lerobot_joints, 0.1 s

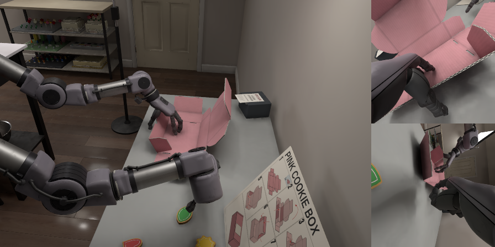R joints 39 17 57 69 -72 -120, 690 -288 847, 66 15 -73, -5 99 15, 0, tips 32 78 95, 26 110 121, 5 40 64, -11 38 59, -27 36 54. L joints 43 -14 53 9 -68 -27, 666 65 820, -10 -5 -99, -83 56 5, 96, tips 16 12 121, 25 -96 127, 5 -107 124, -16 -106 122, -40 -102 103. Torso joints 518. Base. Camera 304 -843 1506, 37 74 -56, 90 -44 2
{"right_j1.pos": 39.4, "right_j2.pos": 17.5, "right_j3.pos": 56.6, "right_j4.pos": 69.2, "right_j5.pos": -72.2, "right_j6.pos": -120.1, "right_grip.pos": 0, "right_thumb_x.pos": 32.5, "right_thumb_y.pos": 78.4, "right_thumb_z.pos": 94.8, "right_index_x.pos": 26.5, "right_index_y.pos": 110.3, "right_index_z.pos": 121.1, "right_middle_x.pos": 5.0, "right_middle_y.pos": 40.2, "right_middle_z.pos": 63.8, "right_ring_x.pos": -11.3, "right_ring_y.pos": 37.8, "right_ring_z.pos": 58.8, "right_little_x.pos": -26.8, "right_little_y.pos": 36.1, "right_little_z.pos": 54.3, "left_j1.pos": 42.5, "left_j2.pos": -14.0, "left_j3.pos": 52.9, "left_j4.pos": 9.4, "left_j5.pos": -67.6, "left_j6.pos": -26.5, "left_grip.pos": 100, "left_thumb_x.pos": 15.6, "left_thumb_y.pos": 12.2, "left_thumb_z.pos": 121.4, "left_index_x.pos": 25.0, "left_index_y.pos": -96.2, "left_index_z.pos": 127.1, "left_middle_x.pos": 5.0, "left_middle_y.pos": -106.8, "left_middle_z.pos": 123.9, "left_ring_x.pos": -16.1, "left_ring_y.pos": -106.2, "left_ring_z.pos": 122.0, "left_little_x.pos": -39.7, "left_little_y.pos": -101.7, "left_little_z.pos": 103.4, "t1.pos": 517.8, "forward.pos": 0.0, "left.pos": 0.0, "turn_left.pos": 0.0}

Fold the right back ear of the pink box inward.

{"right_j1.pos": 42.1, "right_j2.pos": 17.0, "right_j3.pos": 49.1, "right_j4.pos": 71.8, "right_j5.pos": -69.5, "right_j6.pos": -125.7, "right_grip.pos": 0, "right_thumb_x.pos": 32.5, "right_thumb_y.pos": 78.3, "right_thumb_z.pos": 94.7, "right_index_x.pos": 26.6, "right_index_y.pos": 110.5, "right_index_z.pos": 121.0, "right_middle_x.pos": 5.0, "right_middle_y.pos": 39.9, "right_middle_z.pos": 64.1, "right_ring_x.pos": -11.4, "right_ring_y.pos": 37.8, "right_ring_z.pos": 58.9, "right_little_x.pos": -26.5, "right_little_y.pos": 36.2, "right_little_z.pos": 54.2, "left_j1.pos": 43.0, "left_j2.pos": -13.9, "left_j3.pos": 51.1, "left_j4.pos": 8.8, "left_j5.pos": -68.2, "left_j6.pos": -25.9, "left_grip.pos": 100, "left_thumb_x.pos": 15.5, "left_thumb_y.pos": 12.1, "left_thumb_z.pos": 121.4, "left_index_x.pos": 25.2, "left_index_y.pos": -100.5, "left_index_z.pos": 125.6, "left_middle_x.pos": 5.0, "left_middle_y.pos": -103.5, "left_middle_z.pos": 125.6, "left_ring_x.pos": -15.9, "left_ring_y.pos": -106.2, "left_ring_z.pos": 122.0, "left_little_x.pos": -40.0, "left_little_y.pos": -102.7, "left_little_z.pos": 102.9, "t1.pos": 517.3, "forward.pos": 0.0, "left.pos": -0.1, "turn_left.pos": 0.0}
